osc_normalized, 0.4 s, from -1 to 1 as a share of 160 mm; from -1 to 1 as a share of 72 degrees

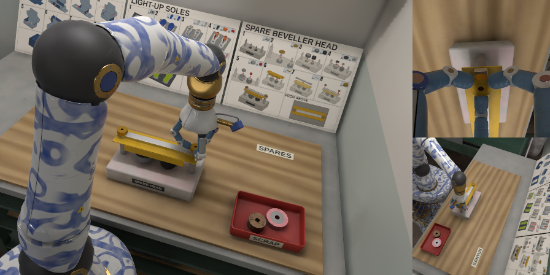R 427 -135 140, 0 0 -100, -84 54 0, 20, tips 0 -19 131, 16 8 131, -15 9 131. Base. Camera -146 -237 721, 73 10 -67, 25 -96 13

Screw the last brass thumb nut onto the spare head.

[0.000, 0.000, -0.037, 0.000, 0.000, 0.000, 0.93, 0.000, 0.000, 0.000, 0.000, 0.000, 0.000, 0.000, 0.000, 0.000, 0.000, 0.000, 0.000]
